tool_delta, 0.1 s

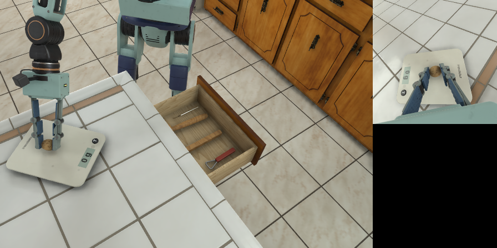R -337 690 432, -5 76 -65, -100 0 8, 33. Camera 971, 4 81 59, 100 -5 0

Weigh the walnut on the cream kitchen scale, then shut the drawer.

R498500502500500500468
